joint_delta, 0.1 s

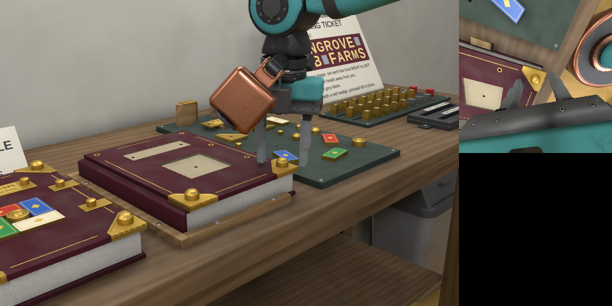R joints -15 -6 114 0 72 -105, 561 131 53, 0 0 -100, -87 -50 0, 54. Base. Camera 78 704 315, 68 -65 -32, -69 -72 -1

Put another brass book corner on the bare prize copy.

R502500488500512505500 B500500500
